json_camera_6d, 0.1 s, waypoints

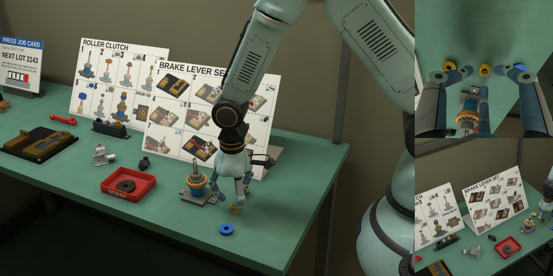R 69 152 1059, 7 86 50, -72 39 -58, 44, tips 0 -30 146, 26 15 147, -26 15 146. Base. Camera 714, -7 -86 -50
{"arm": {"position": [0.069, 0.152, 1.059], "rotation": [0.694, 0.323, -0.644, -0.717, 0.393, -0.576], "gripper": 0.044, "thumb": [0.000, -0.030, 0.146], "index": [0.026, 0.015, 0.147], "middle": [-0.026, 0.015, 0.146]}, "base": [0.000, 0.000, 0.000]}

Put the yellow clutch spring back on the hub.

{"arm": {"position": [0.070, 0.165, 1.066], "rotation": [0.694, 0.323, -0.644, -0.717, 0.393, -0.576], "gripper": 0.035, "thumb": [0.000, -0.026, 0.146], "index": [0.022, 0.012, 0.147], "middle": [-0.022, 0.013, 0.146]}, "base": [0.000, 0.000, 0.000]}
